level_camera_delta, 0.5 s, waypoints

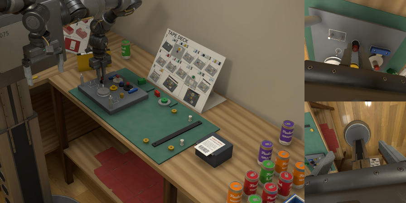R -361 801 1311, 0 100 0, -72 0 -70, 110. L -271 1260 2040, 0 100 0, 77 0 63, 17. Base. Camera 1335, 0 57 82, 100 0 0

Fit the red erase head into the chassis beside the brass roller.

R500500500 L501496499500501500527 B500500500
